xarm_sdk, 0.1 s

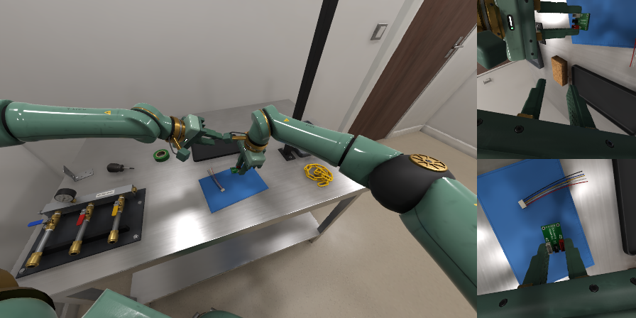R 555 123 859, -1 32 -95, 81 55 18, 24. L 565 216 961, 63 -53 -57, -6 70 -71, 32. Camera 185 23 1282, 68 20 -70, 28 -96 0
right.set_servo_cartesian([555.5, 122.5, 858.7, 169.2, -15.3, 127.0])
right.set_gripper_position(184)
left.set_servo_cartesian([565.4, 215.9, 960.9, -128.7, 24.5, -148.1])
left.set_gripper_position(248)

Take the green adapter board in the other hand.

right.set_servo_cartesian([592.5, 123.6, 891.6, 155.5, -29.2, 135.0])
right.set_gripper_position(0)
left.set_servo_cartesian([574.7, 182.0, 949.0, -130.9, 27.6, -149.1])
